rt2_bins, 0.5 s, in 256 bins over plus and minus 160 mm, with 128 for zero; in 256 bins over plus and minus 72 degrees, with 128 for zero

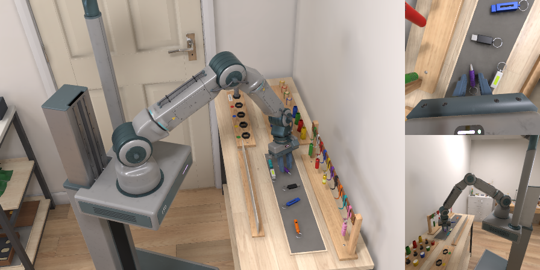R 501 352 27, 16 -13 -98, -66 -75 0, 27. Base. Camera 685 -926 1218, -30 73 -62, 94 32 -7

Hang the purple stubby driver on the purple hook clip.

0 128 128 127 128 128 128 255 128 128 128
